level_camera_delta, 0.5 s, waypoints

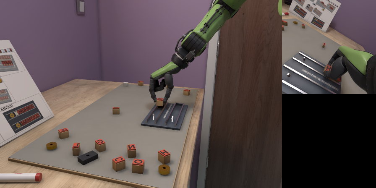R 69 261 801, -3 99 -11, -96 0 27, 9, tips 15 30 124, 15 63 125, 7 45 63, -10 43 56. Base. Camera 320, 0 29 96, 100 0 0

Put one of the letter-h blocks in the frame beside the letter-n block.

R500510498501503501491t502520494i503481494m500500500r500500501 B500500499
